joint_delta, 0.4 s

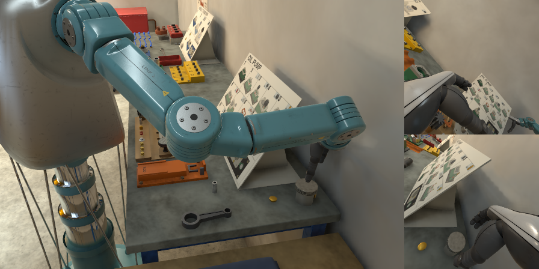R joints 2 62 17 67 91 -73 -49, 385 -591 119, -4 14 -99, 95 31 1, 76, tips 15 1 125, 21 92 125, 4 92 125. L joints -13 51 -36 114 10 31 108, 292 108 165, -2 -99 11, -100 1 -6, 96, tips 15 12 123, 21 -106 124, 4 -106 125. Torso joints 410. Base. Camera -251 -882 588, 58 64 -50, 73 -68 -1

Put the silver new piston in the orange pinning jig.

R552452443447471539456499t500501500i500500500m500500500 B500500500
